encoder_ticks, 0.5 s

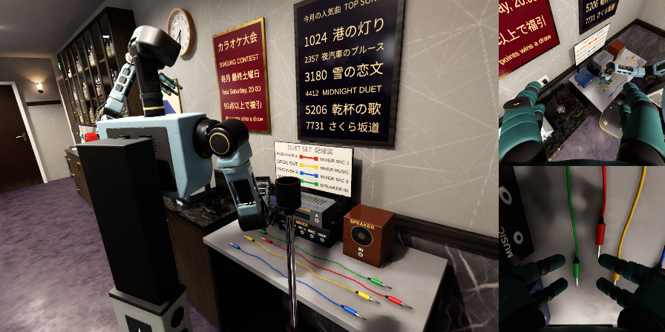R joints 7 8 -17 90 10 -94 -143, 425 -176 44, 0 1 -100, -94 34 0, 38, tips 19 -27 111, 19 27 111, -19 27 111, -19 -27 111. L joints 102 58 -44 80 -63 103 -112, 467 268 697, 33 -68 -66, -90 -43 0, 112, tips 19 66 131, 19 -66 131, -19 -66 131, -19 66 131. Torso joints 849. Base. Camera -527 -589 651, 86 43 -28, 42 -90 -8
2125,2135,1852,3075,2158,977,422,38,19,-27,111,19,27,111,-19,27,111,-19,-27,111,3208,2706,1549,2961,1331,3225,774,112,19,66,131,19,-66,131,-19,-66,131,-19,66,131,849,0,0,2048

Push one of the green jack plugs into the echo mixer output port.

2150,2128,1846,3009,2156,1012,418,32,19,-24,109,19,24,109,-19,24,109,-19,-24,109,3208,2705,1548,2961,1331,3225,773,112,19,66,131,19,-66,131,-19,-66,131,-19,66,131,849,0,0,2048
